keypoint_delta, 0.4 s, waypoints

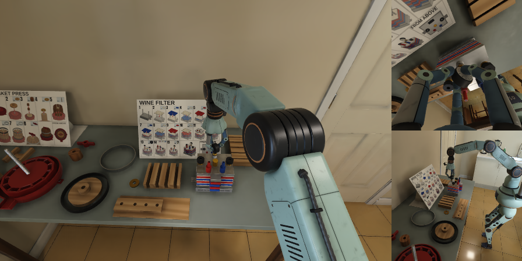R 76 540 553, 3 100 -5, 49 -6 -87, 16, tips 0 -13 146, 15 9 146, -15 9 146. Base. Head 1 40. Camera 1567, 0 64 77, 100 0 0

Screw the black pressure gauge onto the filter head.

R500500500482502531517498470t500480501i516509500m484508500 B500500500 E500500
